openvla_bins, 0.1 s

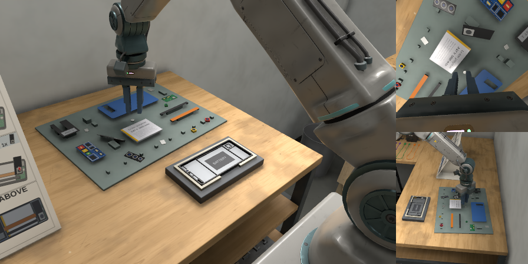R -164 -62 834, -7 83 56, -100 -6 -3, 18. Camera 479, 7 -82 -56

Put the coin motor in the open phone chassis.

127 129 129 127 127 126 41
